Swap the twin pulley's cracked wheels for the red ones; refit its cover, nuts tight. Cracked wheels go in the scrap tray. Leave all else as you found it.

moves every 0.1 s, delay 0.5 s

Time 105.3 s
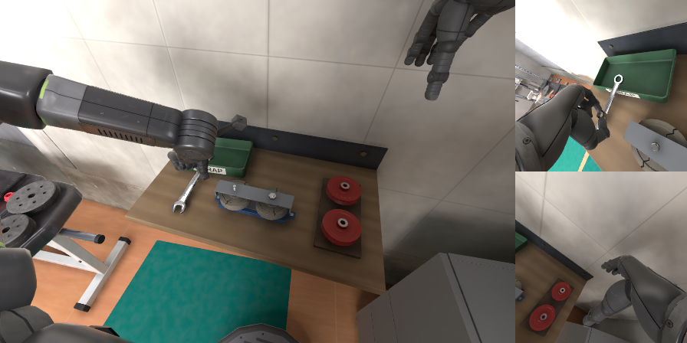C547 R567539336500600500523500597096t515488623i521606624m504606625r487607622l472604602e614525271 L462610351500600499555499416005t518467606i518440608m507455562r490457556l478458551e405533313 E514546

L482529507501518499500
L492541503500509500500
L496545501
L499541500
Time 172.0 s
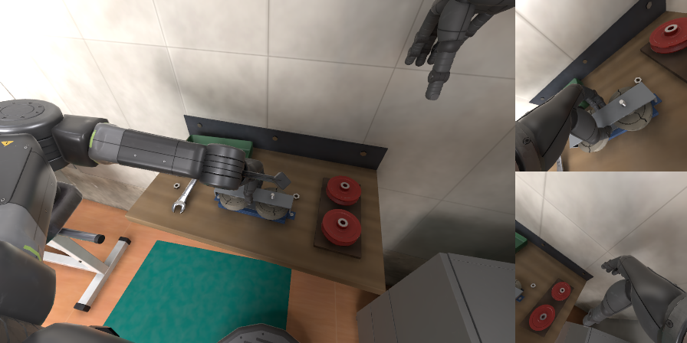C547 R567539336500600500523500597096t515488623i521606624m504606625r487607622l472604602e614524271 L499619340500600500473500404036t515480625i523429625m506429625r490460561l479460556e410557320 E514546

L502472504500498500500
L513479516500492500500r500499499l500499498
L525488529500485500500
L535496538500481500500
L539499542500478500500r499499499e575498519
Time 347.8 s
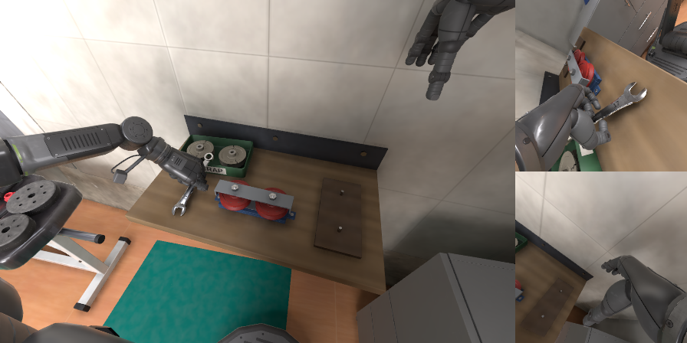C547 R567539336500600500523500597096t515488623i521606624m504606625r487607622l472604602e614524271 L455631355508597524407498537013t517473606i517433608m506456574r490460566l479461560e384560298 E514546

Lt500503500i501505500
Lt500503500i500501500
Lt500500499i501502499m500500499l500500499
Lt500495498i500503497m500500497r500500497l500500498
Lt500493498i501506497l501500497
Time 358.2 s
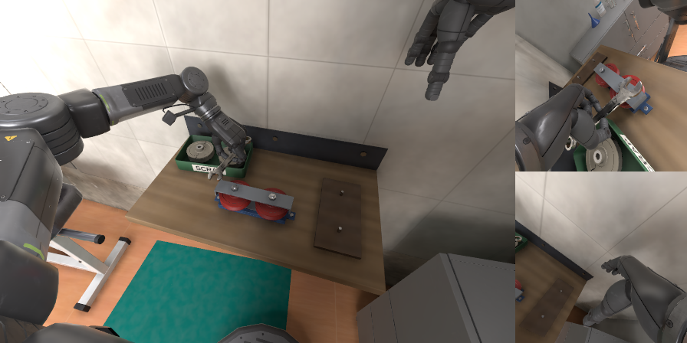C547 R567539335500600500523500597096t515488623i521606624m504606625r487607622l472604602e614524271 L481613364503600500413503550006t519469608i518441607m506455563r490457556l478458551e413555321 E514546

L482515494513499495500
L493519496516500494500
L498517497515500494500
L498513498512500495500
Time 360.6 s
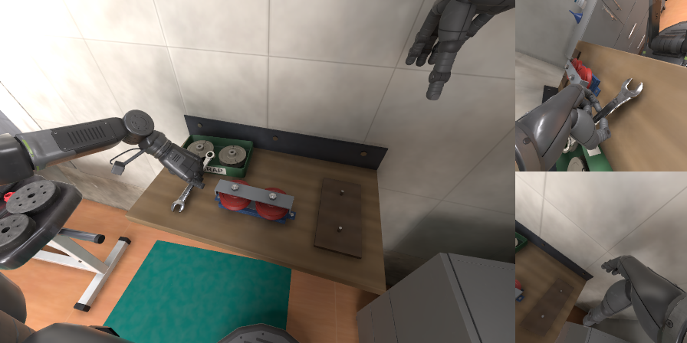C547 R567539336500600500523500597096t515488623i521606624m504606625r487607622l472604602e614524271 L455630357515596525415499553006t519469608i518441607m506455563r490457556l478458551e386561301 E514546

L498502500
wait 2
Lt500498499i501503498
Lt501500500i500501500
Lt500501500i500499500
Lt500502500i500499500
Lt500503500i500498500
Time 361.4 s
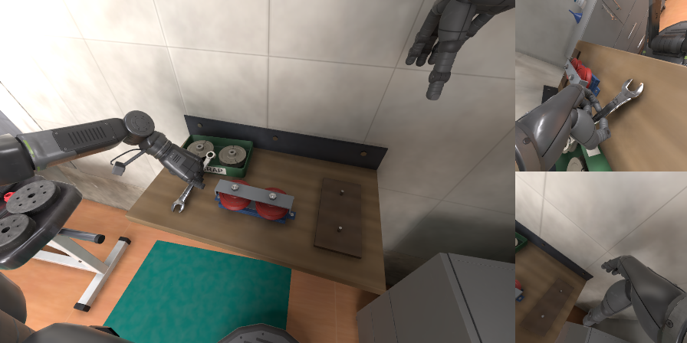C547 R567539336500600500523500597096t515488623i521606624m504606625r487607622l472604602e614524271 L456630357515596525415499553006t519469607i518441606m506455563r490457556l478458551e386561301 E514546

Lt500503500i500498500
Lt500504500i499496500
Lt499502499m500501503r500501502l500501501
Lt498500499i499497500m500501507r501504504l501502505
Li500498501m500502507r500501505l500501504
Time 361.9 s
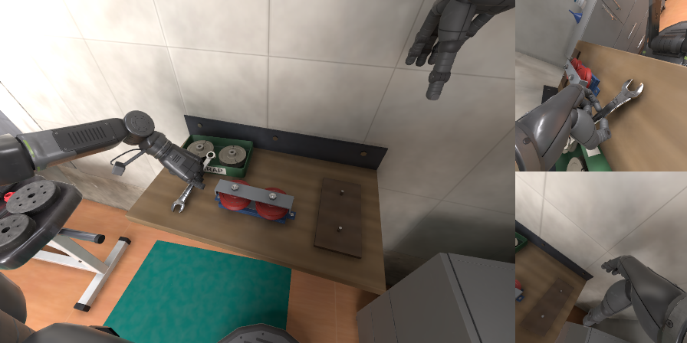C547 R567539336500600500523500597096t515488623i521606624m504606625r487607622l472604602e614524271 L455630357515596525415499553008t519470608i518439607m506455563r490457556l478458551e386561301 E514546

Lm500501507r500501503l501502504
Lt500499500m500500505r500499504l501501504
Lr500500504l501501504
Lm500499502
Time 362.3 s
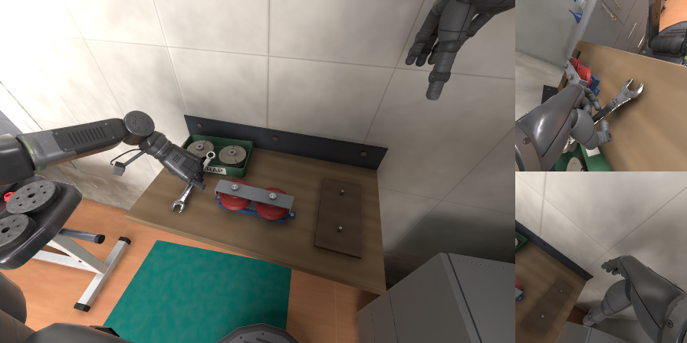C547 R567539336500600500523500597096t515488623i521606624m504606625r487607622l472604602e614524271 L455630357515596525415499553014t519474607i518436607m506455563r490457556l478458551e386561301 E514546

Lr500500502l500500502
Lr500500502
L499502500500499500500r500501501
L499502500500497501500r500501501
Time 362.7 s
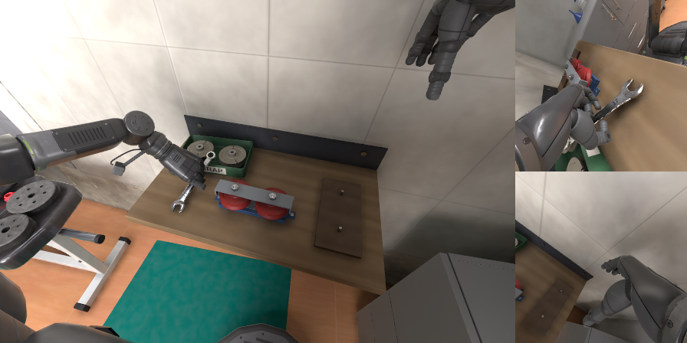C547 R567539336500600500523500597096t515488623i521606624m504606625r487607622l472604602e614524271 L455630357515596525415499553013t517473607i518434608m506457572r490459561l478461556e386561301 E514546

L498502500499496501500
L498502500499496501500
L498502500499497501500e503494504
L499502500499497501500
L499502500500497500500
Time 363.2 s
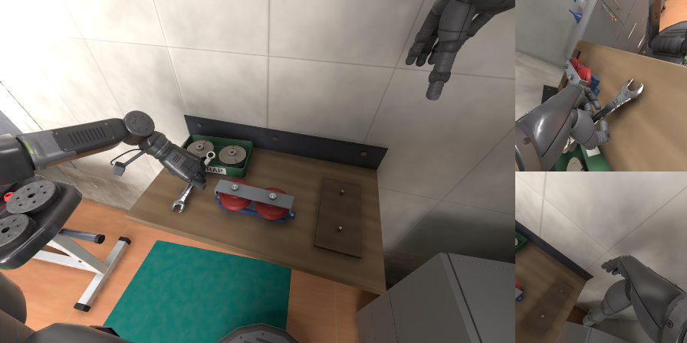C547 R567539336500600500523500597096t515488623i521606624m504606625r487607622l472604602e614524271 L456630357515596525415499553013t518473607i518434608m506456574r490459565l478461560e386561301 E514546

L499502500500496500500
L498502500
hold
hold
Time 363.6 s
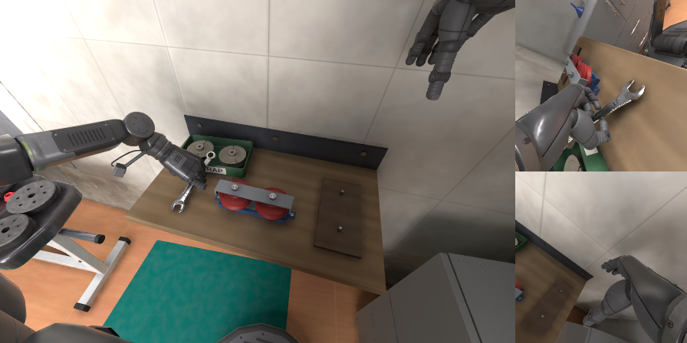C547 R567539336500600500523500597096t515488623i521606624m504606625r487607622l472604602e614524271 L455631357512596525412498548013t518473607i518434608m506456574r490460566l478461560e386561301 E514546

hold
Lt500495500i500505500
hold
Li500505500
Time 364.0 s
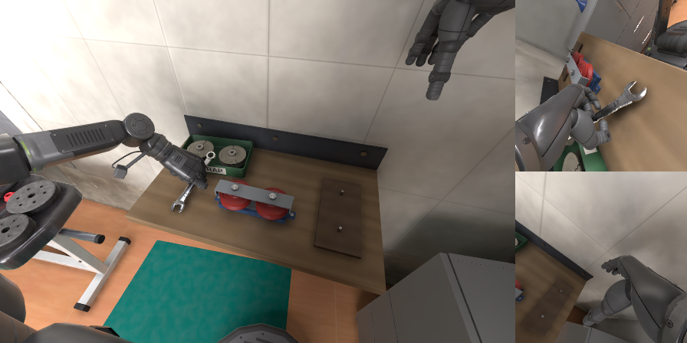C547 R567539336500600500523500597096t515488623i521606624m504606625r487607622l472604602e614524271 L455631357510596525410498544013t518473607i518434608m506456574r490460566l478461560e386560300 E514546

Lt500502500i501505500
Lt500502499i500501499
Lt500499498i501503498m500500499r500500499l500500499
Lt500494497i500503497m500500497r500500497l501500497
Li501505498
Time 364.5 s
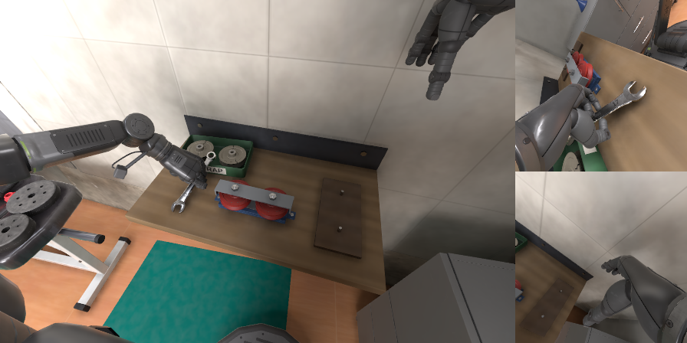C547 R567539336500600500523500597096t515488623i521606624m504606625r487607622l472604602e614524271 L455631357510596525410498544007t518469607i518438608m506456574r490460566l478461560e386560300 E514546

Lt500495498i501506498m500500497r500500497
Lm500500497r500500497l501499497
Lt500495499i501507498m500500497
Lm500500497r500500497
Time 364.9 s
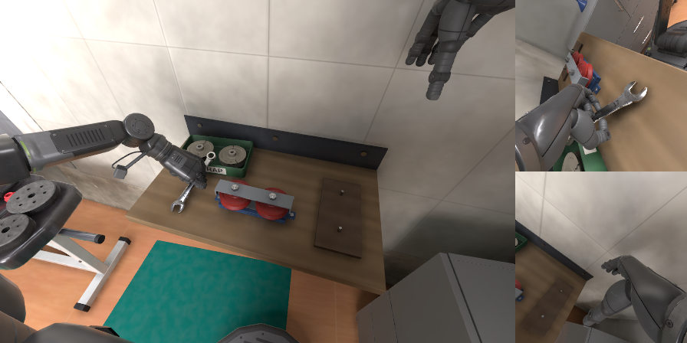C547 R567539336500600500523500597096t515488623i521606624m504606625r487607622l472604602e614524271 L455631357510596525410498544007t518470606i518440607m506456573r490460565l478461559e386560300 E514546

Lt500495499m500500497r500499497l500500498
Li500503499m500500497l500500498
Lt500496498m500500497r500499497l500500498
Li501504499m500500497l500499498
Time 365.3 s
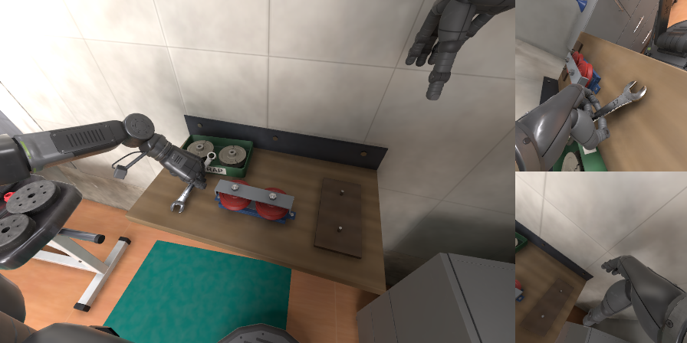C547 R567539336500600500523500597096t515488623i521606624m504606625r487607622l472604602e614524271 L455631357510596525410498544003t518467605i519442607m507456569r490460561l479460555e386560300 E514546

L499500499t500496499m500499498r499499498
hold
Li500503499m500499499r499498499l500499499
Lt500497499i500504499
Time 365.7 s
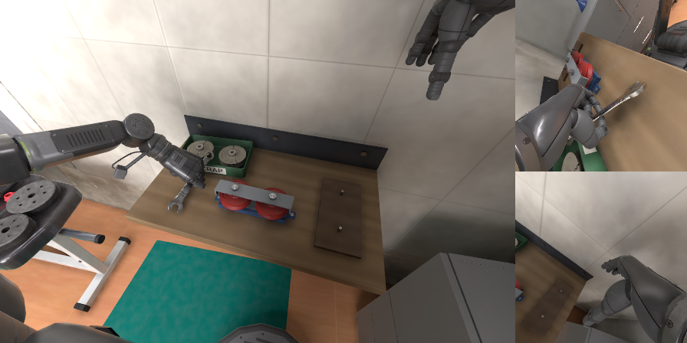C547 R567539336500600500523500597096t515488623i521606624m504606625r487607622l472604602e614524271 L455631357510596525410498544000t518462605i519446606m507456566r490459558l479460553e386560300 E514546

Lt500496499
hold
L498502500t501495498i501504498
L498503500
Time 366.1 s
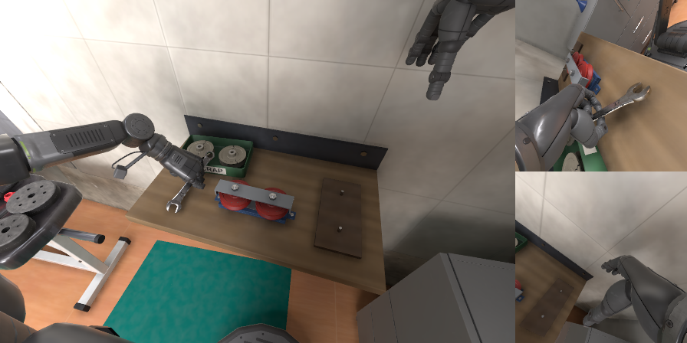C547 R567539336500600500523500597096t515488623i521606624m504606625r487607622l472604602e614524271 L455631357510596525410498544000t518460604i520449606m507455563r490458556l478459551e385560300 E514546

L499504500i501505498
L499504500
L499504500
L498504500t501494497
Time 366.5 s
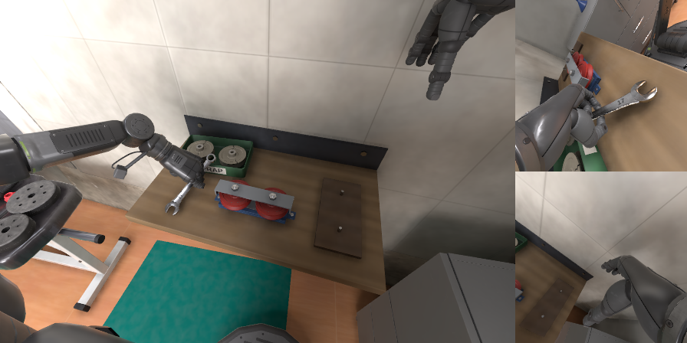C547 R567539336500600500523500597096t515488623i521606624m504606625r487607622l472604602e614524271 L455631357510596525410498544000t517460605i519449607m507455562r490457556l478458551e385560300 E514546

L499504500
hold
L499503500
hold
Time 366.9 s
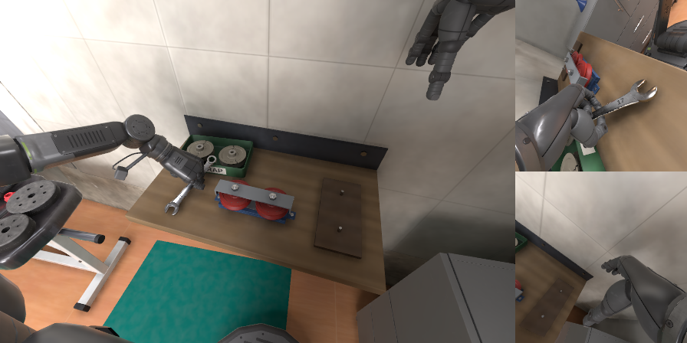C547 R567539336500600500523500597096t515488623i521606624m504606625r487607622l472604602e614524271 L455632357510596525410498544000t518460606i520450607m507455562r490457556l478458551e386561300 E514546

hold
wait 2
Lt500496499i500503499m500500499r500499499
Lt500501500i499497500m500500502r500500501l500501501
Lt500510501i498487501m500502506r500502506l501501503
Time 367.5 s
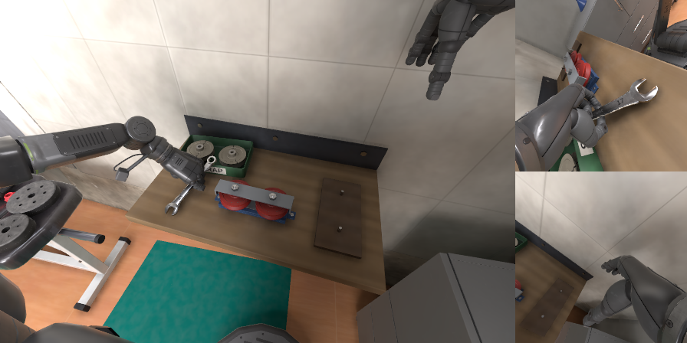C547 R567539336500600500523500597096t515488623i521606624m504606625r487607622l472604602e614524271 L455633357510596525410498544000t518460606i520450607m507455562r490457556l478458551e386561300 E514546

Lt499517500i498481500m500502508l501501506
Lt499515501i498483500r500502508l501501505
Lt500509501m499500506
Lt500502500i499497500m499500506r500501503l500500502
Lm499500507r500500502l500500502
L499504501m500499507
Lm500499508
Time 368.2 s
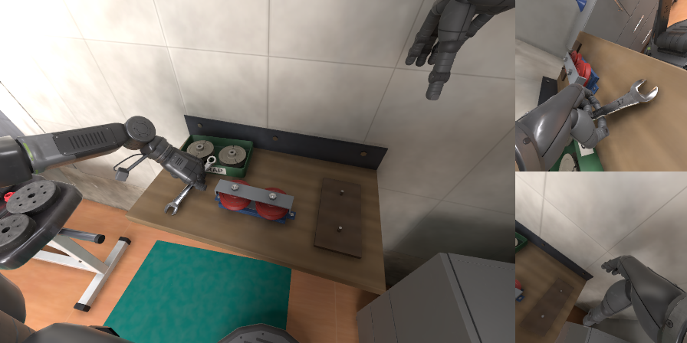C547 R567539336500600500523500597096t515488623i521606624m504606625r487607622l472604602e614524271 L455633357510596525410498544006t517468606i518438608m507457566r490459560l479459554e386561300 E514546

L499505501499500501500m500498509l500501501
Lm500497509
hold
Lm500496508
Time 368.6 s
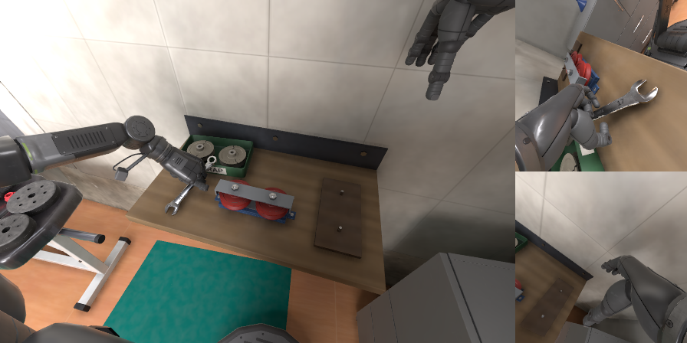C547 R567539336500600500523500597096t515488623i521606624m504606625r487607622l472604602e614524271 L455632357511596525410498544018t517476607i517429608m506458569r490460565l478460558e386561300 E514546

hold
L499507500499502501500
L499507499499503501500m499497507
L498507498498504500500
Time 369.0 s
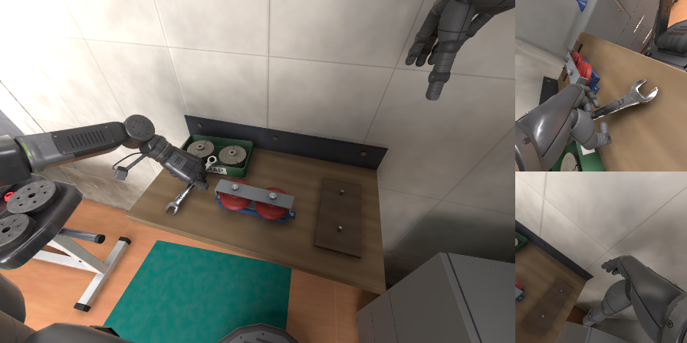C547 R567539336500600500523500597096t515488623i521606624m504606625r487607622l472604602e614525271 L455632358511596525410498544018t517476606i517429608m506458573r490460566l478461559e386561301 E514546

L497506497498504500500
L497506497498504501500m499498505
L497506497498505501500
L497506497498505501500
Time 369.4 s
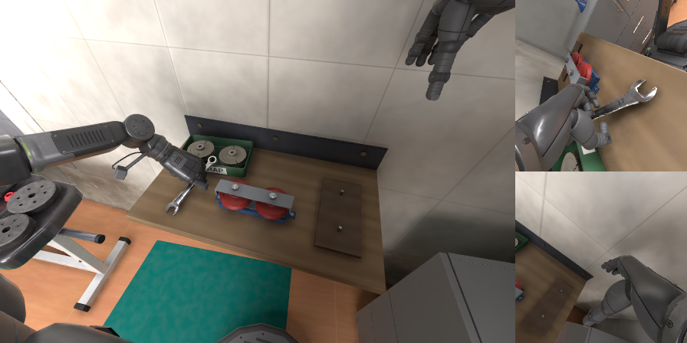C547 R567539336500600500523500597096t515488623i521606624m504606625r487607622l472604602e614525271 L455631358511596525411498545019t517476606i517429608m507457575r490460566l478461559e386561301 E514546

L496506496498505500500m500499504
L496505497499504500500m500499503
L496504497499504500500
L497504498m500499502
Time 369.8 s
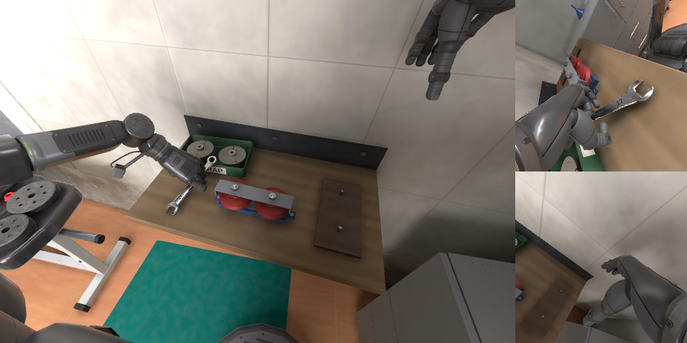C547 R567539336500600500523500597096t515488623i521606624m504606625r487607622l472604602e614525271 L455631356512597523413499549019t517476606i517429608m506456576r490460566l478461559e386561301 E514546

Li500501500m501500501
Lm501501500
hold
hold
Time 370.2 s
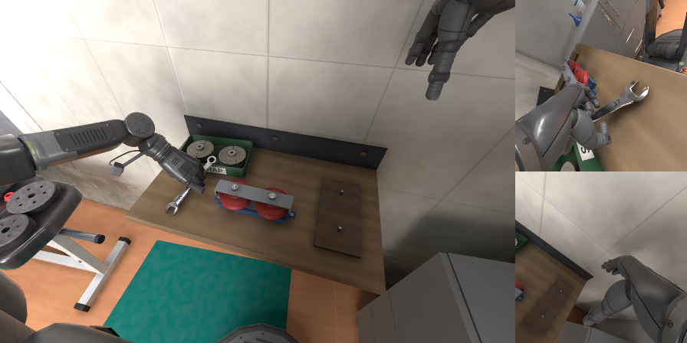C547 R567539336500600500523500597096t515488623i521606624m504606625r487607622l472604602e614524271 L454631355514597521416500555020t517476606i517429608m506455577r490460566l478461559e386561301 E514546

L497502499m500500499
L497501499m500500499
L497501499m500501499
Lm500501499
Lm500501499
hold
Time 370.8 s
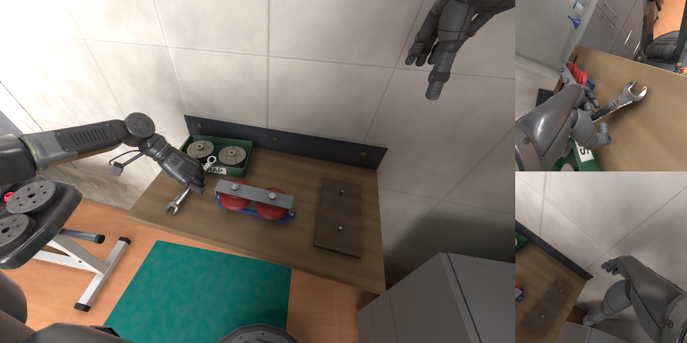C547 R567539336500600500523500597096t515488623i521606624m504606625r487607622l472604602e614524271 L454632354514597520417500556019t517476606i517430608m507456577r490460566l478461559e387562301 E514546

hold
Lt501495500i501505500
hold
Li501505500
Li500505500
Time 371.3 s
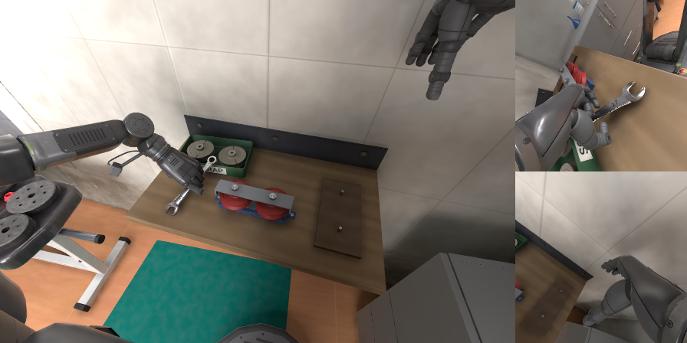C547 R567539336500600500523500597096t515488623i521606624m504606625r487607622l472604602e614524271 L454632354514597520417500556018t517476606i517430608m507457575r490460566l478461559e386561301 E514546

Lt500499500i500505500
Lt500499500i500505500
Lt500497500i501505500
Lt500496500i501505500
Lt500496500i500499500
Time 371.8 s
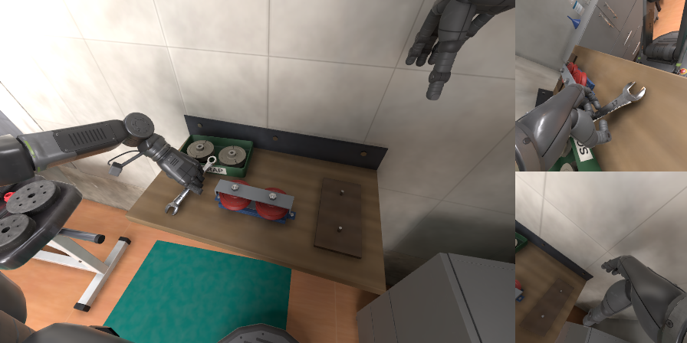C547 R567539336500600500523500597096t515488623i521606624m504606625r487607622l472604602e614524271 L454632354514597520417500556011t518472606i518434608m507457575r490460566l478461559e386561301 E514546

Lt500499499i500502499m500500499l501500500
Lt500497497i500504497m500500497r500500498l501500498
Lt500496497i501507496r500500497
Lm500500497l501500497
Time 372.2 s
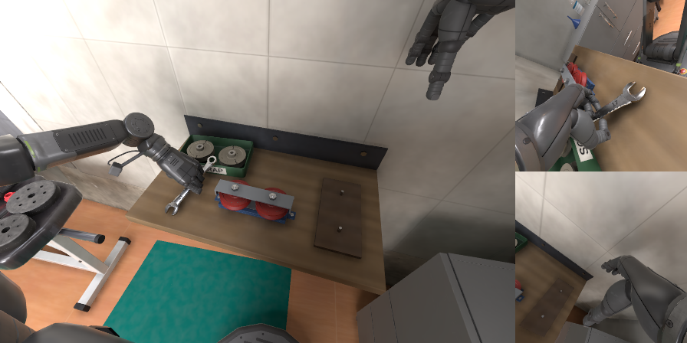C547 R567539336500600500523500597096t515488623i521606624m504606625r487607622l472604602e614524271 L454632354514597520417500556007t518470606i518440608m507457575r490460566l478461559e386561301 E514546

Lt501495499i501505499m500500497r500500497
Lm500500497r500500497l501499498
Lt500496499i500503499m500500497l500500498
Lt500496499i500504499m500500497r500500497l500500498
